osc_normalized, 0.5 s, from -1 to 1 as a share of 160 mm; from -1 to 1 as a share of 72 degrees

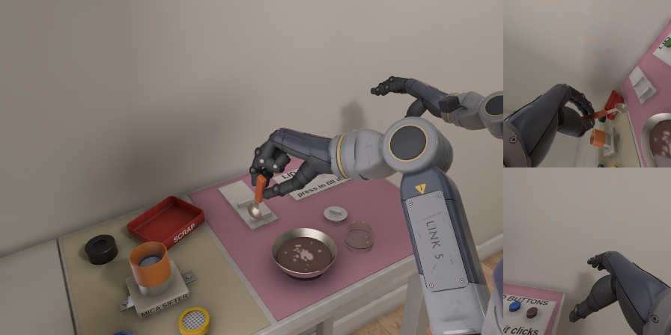R 540 -309 937, 72 19 -67, 67 -41 61, 96, tips 15 -12 123, 21 106 124, 4 106 125, -13 107 122, -28 104 102. L 491 97 982, 48 48 -73, -87 20 -45, 7, tips 15 -35 124, 23 -55 124, 6 -59 125, -10 -43 56, -22 -41 51. Base. Camera 87 460 1358, 65 -54 -53, -67 -73 -7

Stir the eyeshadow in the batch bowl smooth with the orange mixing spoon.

[0.000, 0.000, 0.000, 0.000, 0.000, 0.000, -1.00, 0.000, 0.000, 0.000, 0.000, 0.000, 0.000, 0.000, 0.000, 0.000, 0.000, 0.000, 0.000, 0.000, 0.000, 0.000, 0.158, -0.097, -0.001, -0.217, -0.125, 0.124, 1.00, 0.011, -0.066, -0.021, -0.007, 0.040, -0.013, -0.002, 0.033, -0.014, 0.005, -0.002, 0.000, -0.005, 0.000, -0.001, 0.000, 0.000, 0.000]
